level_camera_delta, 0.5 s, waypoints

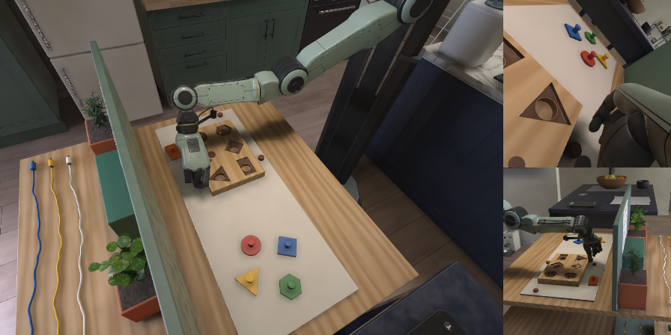R -145 701 500, -18 98 -9, 43 0 -90, 24, tips 22 26 129, 22 86 130, 8 52 89, -14 49 79. Base. Camera 748, 4 78 62, 100 -6 0

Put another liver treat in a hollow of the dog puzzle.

R499515495499497502496t500504500i500496500m500500500r500500500
